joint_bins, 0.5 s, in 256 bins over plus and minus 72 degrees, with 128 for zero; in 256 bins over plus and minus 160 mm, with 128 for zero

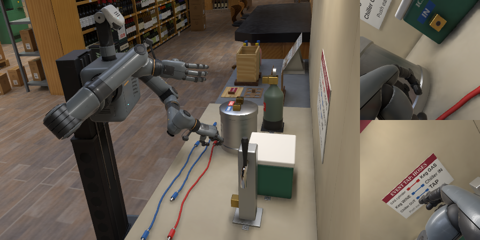R joints -9 91 46 144 -108 51 -43, 436 -124 513, 53 82 -23, 82 -56 -13, 96, tips 17 -13 122, 29 106 123, 6 107 125, -18 107 121. L joints 27 31 -71 110 -14 -96 74, 478 68 55, 13 34 -93, -99 -5 -16, 17, tips 17 -23 108, 26 -70 109, 6 -44 75, -13 -40 67. Torso joints 682. Base. Camera 611 -1353 872, -18 89 -42, 98 16 -9

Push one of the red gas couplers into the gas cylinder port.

128 128 128 128 128 128 128 255 128 128 128 128 128 128 128 128 128 128 128 128 126 124 126 118 124 131 134 47 128 128 128 128 128 128 128 128 128 128 128 128 128 128 128 128
